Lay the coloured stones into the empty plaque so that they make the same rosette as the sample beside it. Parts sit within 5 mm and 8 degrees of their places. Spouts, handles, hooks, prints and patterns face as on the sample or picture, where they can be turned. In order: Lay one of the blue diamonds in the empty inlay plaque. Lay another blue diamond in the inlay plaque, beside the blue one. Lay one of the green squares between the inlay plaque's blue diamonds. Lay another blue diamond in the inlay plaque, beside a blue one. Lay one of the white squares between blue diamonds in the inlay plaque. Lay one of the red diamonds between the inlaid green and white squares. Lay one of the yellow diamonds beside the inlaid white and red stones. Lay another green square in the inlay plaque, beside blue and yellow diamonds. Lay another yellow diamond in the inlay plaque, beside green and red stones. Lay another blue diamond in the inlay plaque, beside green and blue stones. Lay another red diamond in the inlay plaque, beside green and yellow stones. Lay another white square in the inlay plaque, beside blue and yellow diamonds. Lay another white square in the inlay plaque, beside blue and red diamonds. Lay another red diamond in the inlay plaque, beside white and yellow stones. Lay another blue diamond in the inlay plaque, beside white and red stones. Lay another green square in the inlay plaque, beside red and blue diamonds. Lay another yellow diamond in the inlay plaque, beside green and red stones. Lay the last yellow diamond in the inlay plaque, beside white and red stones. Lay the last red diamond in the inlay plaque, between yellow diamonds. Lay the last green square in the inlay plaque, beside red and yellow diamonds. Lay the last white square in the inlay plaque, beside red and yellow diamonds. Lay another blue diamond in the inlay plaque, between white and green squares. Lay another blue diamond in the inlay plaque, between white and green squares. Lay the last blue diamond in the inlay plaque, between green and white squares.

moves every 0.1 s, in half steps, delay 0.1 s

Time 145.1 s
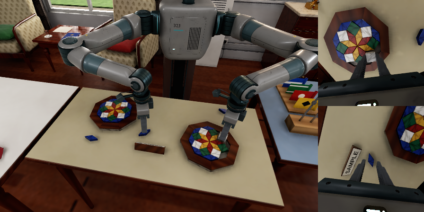C543 R484661388500600500484500599041e410585429 L575660377500600500549500587034e648580418

R500528503 L500520503
R502528501 L499514502
R502526501 L496504499
R500522503 L493500500
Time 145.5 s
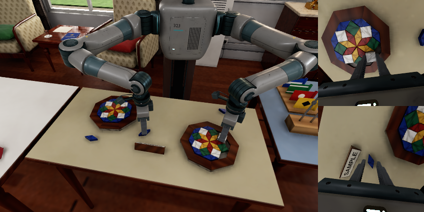C543 R484665388500600500484500599041e410588429 L575663377500600500549500587034e648581418

R500518503 L494502501
R500512503 L497506500
R502508501 L502508501
R502506501 L502506501
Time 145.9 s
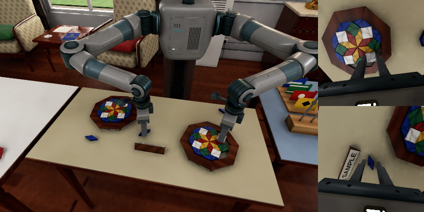C543 R484669388500600500484500599041e411590428 L574664377500600500549500587034e647582418

hold
hold
hold
R500498503498500499460 L500500503500500500510
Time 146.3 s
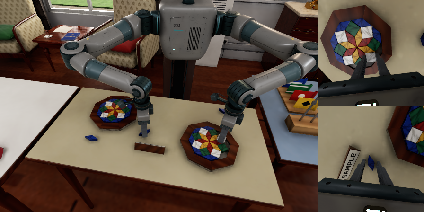C543 R484669388500600500484500599041e411590428 L574665377500600500549500587034e647582418

L500500503500500500507
hold
R499498502500500500500
R502486501 L500490503500498500500
